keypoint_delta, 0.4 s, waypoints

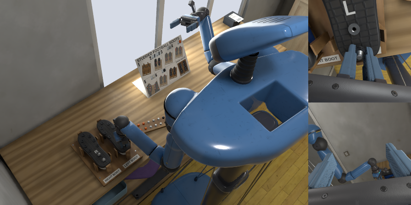R 172 943 1242, -64 -13 -76, -76 24 60, 94. L -118 1456 825, 0 100 0, 94 0 33, 17. Base. Camera 2388, 3 79 61, 100 -4 0

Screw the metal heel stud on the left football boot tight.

R500500500 L500500500496500479504500519 B500500500
